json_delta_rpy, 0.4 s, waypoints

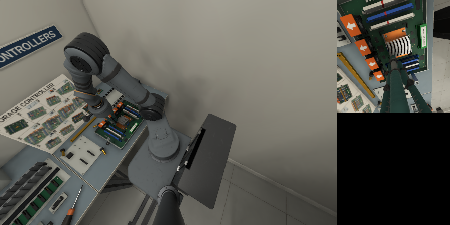R 459 -1 68, 0 0 -100, -90 -45 0, 20. Base. Camera -27 111 752, 25 -44 -86, -87 -49 0

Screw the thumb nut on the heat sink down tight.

{"arm": {"position": {"x": -0.4, "y": -1.4, "z": 1.0}, "rotation": {"roll": -0.1, "pitch": -0.4, "yaw": -50.3}, "grip": 0.09}, "base": {"forward": 0.0, "left": -0.1, "turn_left": 0.0}}
